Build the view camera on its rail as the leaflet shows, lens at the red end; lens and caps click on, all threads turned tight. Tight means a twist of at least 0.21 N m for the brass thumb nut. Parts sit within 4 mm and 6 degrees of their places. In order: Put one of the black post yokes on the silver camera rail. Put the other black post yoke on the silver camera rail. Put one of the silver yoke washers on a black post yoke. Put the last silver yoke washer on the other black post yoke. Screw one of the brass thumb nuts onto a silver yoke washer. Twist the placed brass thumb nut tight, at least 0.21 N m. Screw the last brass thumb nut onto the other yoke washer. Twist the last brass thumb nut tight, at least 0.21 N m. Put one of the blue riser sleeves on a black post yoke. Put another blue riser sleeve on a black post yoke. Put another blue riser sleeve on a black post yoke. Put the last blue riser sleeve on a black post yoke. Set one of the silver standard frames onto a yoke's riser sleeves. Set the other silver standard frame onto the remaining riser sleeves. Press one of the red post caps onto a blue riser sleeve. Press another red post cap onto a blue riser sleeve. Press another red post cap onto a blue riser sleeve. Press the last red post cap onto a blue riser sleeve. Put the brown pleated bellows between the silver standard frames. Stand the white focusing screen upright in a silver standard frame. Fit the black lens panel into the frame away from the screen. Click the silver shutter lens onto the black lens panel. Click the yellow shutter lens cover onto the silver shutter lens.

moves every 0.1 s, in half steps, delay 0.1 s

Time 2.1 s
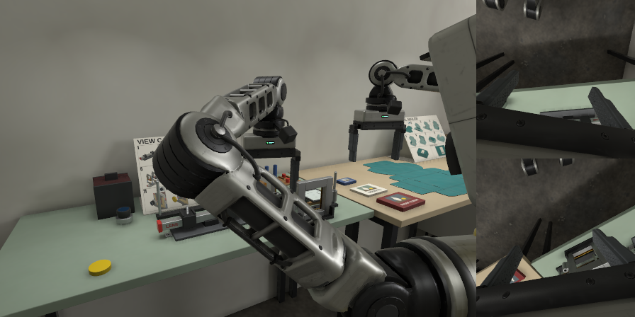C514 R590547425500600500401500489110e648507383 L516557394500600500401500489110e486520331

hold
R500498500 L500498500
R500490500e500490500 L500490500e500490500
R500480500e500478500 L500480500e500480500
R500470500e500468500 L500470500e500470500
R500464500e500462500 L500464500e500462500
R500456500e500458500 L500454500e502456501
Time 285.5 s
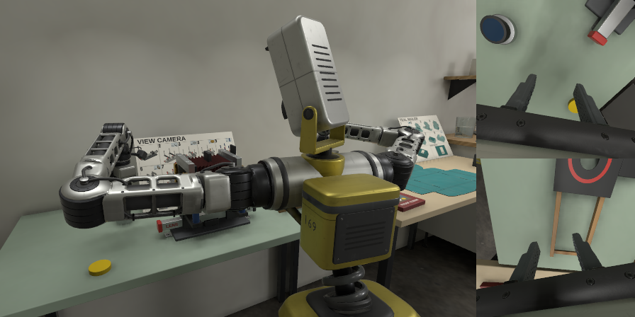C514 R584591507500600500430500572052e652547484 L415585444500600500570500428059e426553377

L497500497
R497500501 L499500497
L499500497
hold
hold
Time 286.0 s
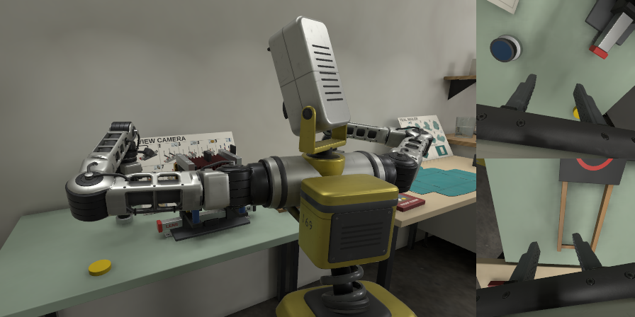C514 R588591506500600500433500574052e654547481 L416586449500600500567500426059e425553381

hold
R500490500e500490500 L500490500e500490500
R500474500e500474500 L500474500e500474500
R500460500e500460500 L500460500e500462500
R500454500e500456500 L500454500e499458502
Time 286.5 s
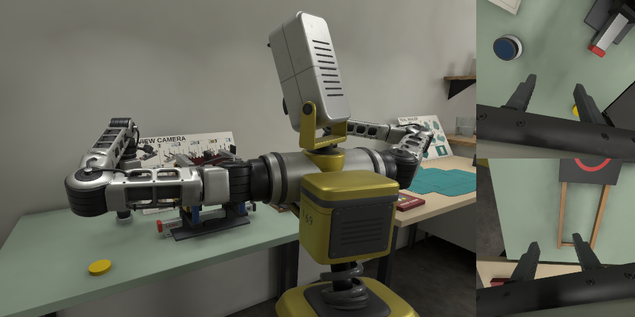C514 R588587506500600500433500574052e654544481 L416582449500600500567500426059e425550381

R500454500e500456500 L500456500e499456502
R500464500e500460500 L500464500e501458498
R500482500e500476500 L500480500e501474498
hold
R500500500
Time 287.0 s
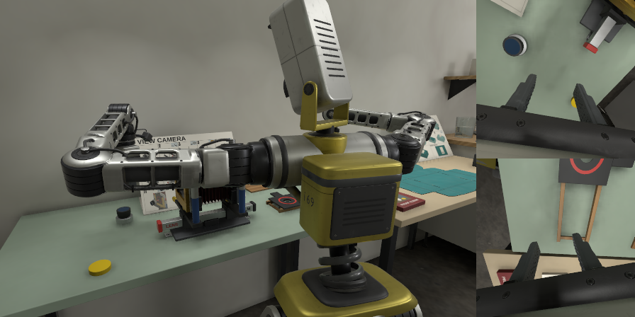C514 R588578506501600500433500574052e654534481 L416573449500600500567500426059e425540381

hold
hold
hold
R500492500e500494500 L500494500e500492500
R500478500e500480500 L500478500e500478500
R500464500e500464500 L500462500e500466500
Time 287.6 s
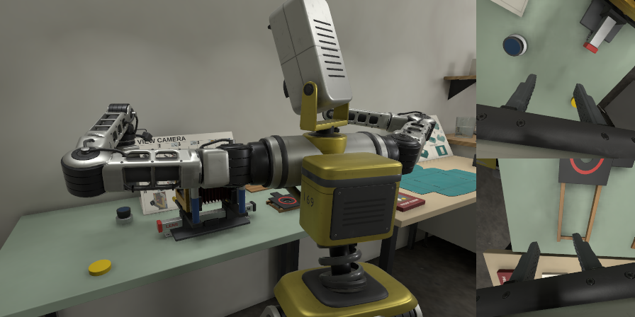C514 R588577506500600500433500574052e655533481 L416572449500600500567500426059e425540381

R500454500e500458500 L500454500e499460502
R500454500e500458500 L500456500e499460502
R500462500e500462500 L500464500e500460500
R500478500e500470500 L500478500e501466496
hold
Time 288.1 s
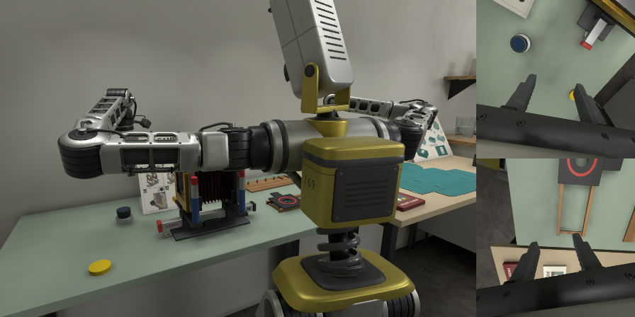C514 R588566506500600500433500574052e654523481 L416561449500600500567500426059e425529382

hold
hold
hold
L500498500
R500494500e500496500 L500494500e500496500
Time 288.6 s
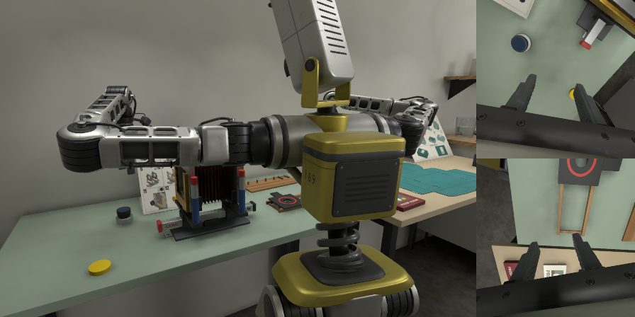C514 R588566506501600500433500574052e654521481 L416560449500600500567500426059e426527381

R500482500e500482500 L500482500e500484500
R500466500e500468500 L500466500e499470502
R500454500e499460502 L500454500e499462504
R500448500e499456502 L500448500e499458504
R500454500e500454500 L500452500e499454502
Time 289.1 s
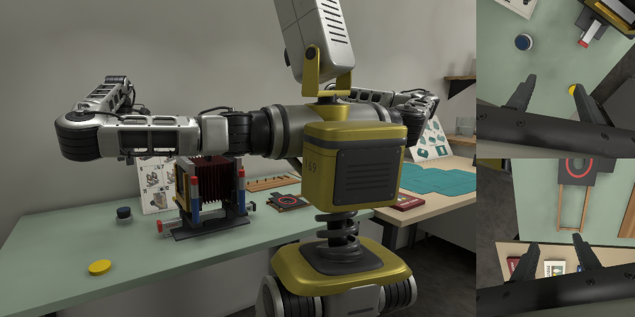C514 R588557506500600500433500574052e654515481 L416552449500600500567500426059e425522382

R500462500e500456500 L500462500e501454498
R500476500e503466499 L500476500e502462494
hold
hold
hold
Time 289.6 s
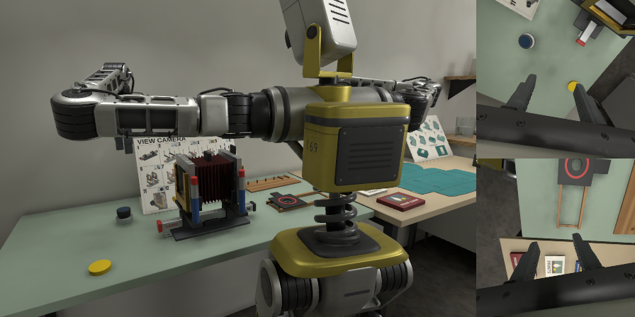C514 R588550506501600500433500574052e655506481 L416545449500600500567500426059e425512381

hold
hold
R472520507506478500503
R441542514512456502500
R418558518517442500500
R411564522520436497500
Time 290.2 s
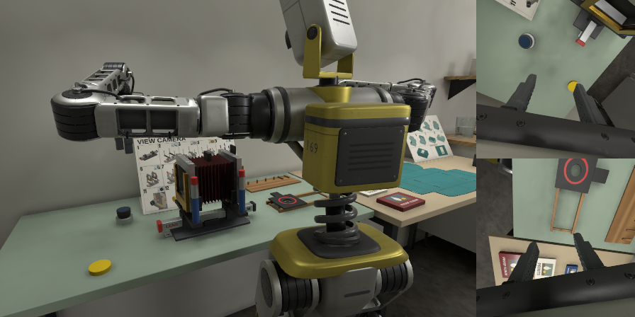C514 R582555507499600505422497563055e651508484 L416545449500600500567500426059e425512381

R406568522523432496500
R404568522523430496500
R409570521522430498500
R415574521522432498500e438528522
R425584523523434496500e444528518
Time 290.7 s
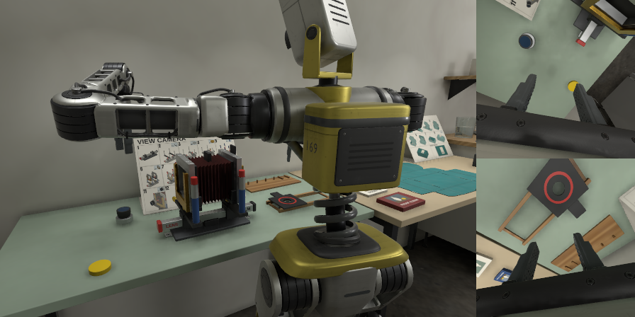C514 R557573513494597522400493504055e632515495 L416545449499600500567500426059e425512381

R436590523523438496500e451538511
R454588519518456498500
R475578514511476500500
R491550507506490500500
hold
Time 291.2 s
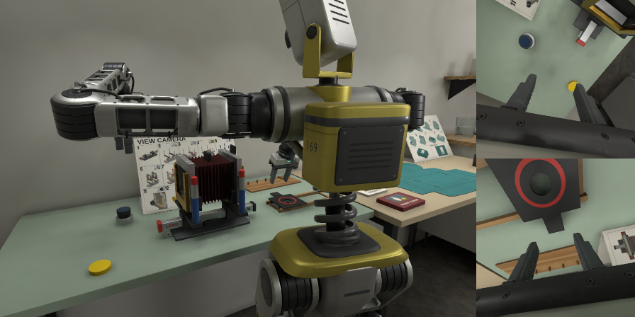C514 R542596518484593533409500458055e620525498 L416545449500600500567500426059e425512381

R502500501500500500500
hold
hold
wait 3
R501500503
hold
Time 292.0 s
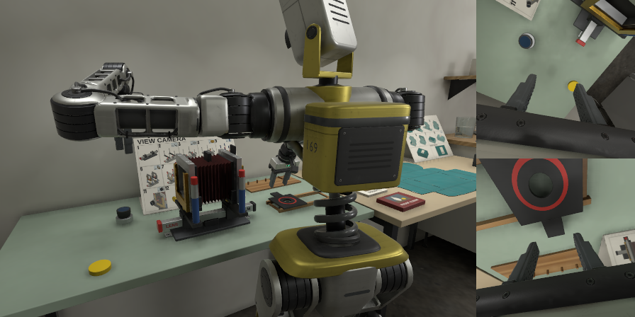C514 R542598518484593534410500457055e620526498 L416545449500600500567500426059e425512381

hold
hold
R500522500
R499544502
R499554504
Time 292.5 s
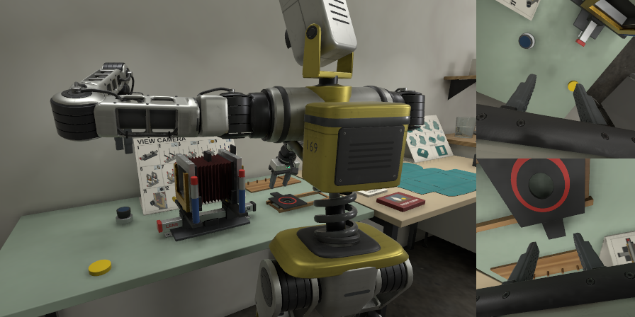C514 R542601519484593534410500457055e620527498 L416545449500600500567500426059e425512381

R496550505
R497542501
R499528502
R499514502
hold
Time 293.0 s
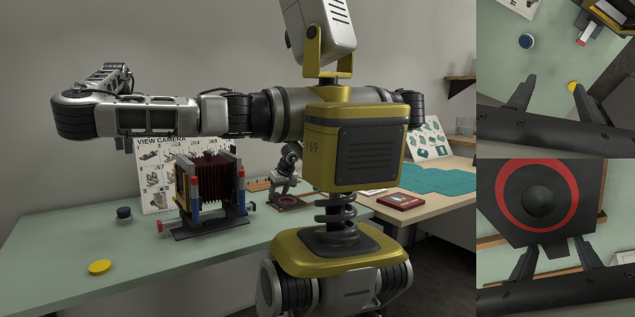C514 R542612520484593534410500457055e617533497 L416545449500600500567500426059e425512381

R500500500
hold
R500500500500500500460 L500500500500500500464
R500500500500500500460
R500500500500500500460
R500500500500500500490
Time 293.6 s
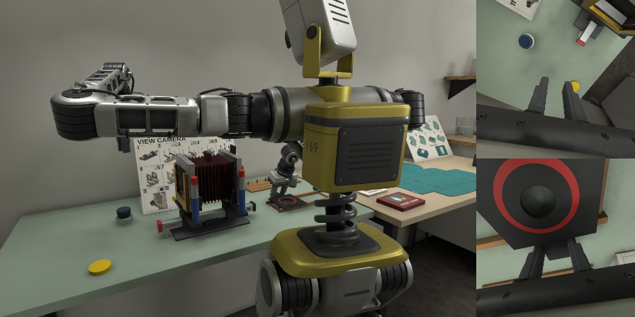C514 R542612520484593534410500457035e617534497 L416545449500600500567500426023e426512381

R500494500500500500490
R500472500500500500490
R498444499500498500500
R488416491499494502500
R477400481500488504500
